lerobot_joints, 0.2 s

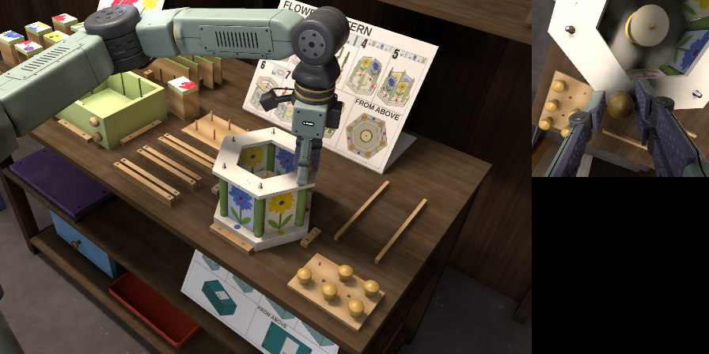R joints 10 95 78 91 85 101 165, 533 -447 165, 0 0 -100, 100 5 0, 32. Torso joints 619. Camera -140 -526 701, 75 17 -64, 25 -97 4
{"j1.pos": 9.8, "j2.pos": 94.9, "j3.pos": 78.3, "j4.pos": 91.2, "j5.pos": 84.6, "j6.pos": 101.5, "j7.pos": 165.3, "grip.pos": 27, "t1.pos": 618.8}

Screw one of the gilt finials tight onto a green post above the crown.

{"j1.pos": 9.8, "j2.pos": 95.0, "j3.pos": 78.3, "j4.pos": 91.3, "j5.pos": 84.5, "j6.pos": 101.4, "j7.pos": 163.3, "grip.pos": 32, "t1.pos": 618.8}
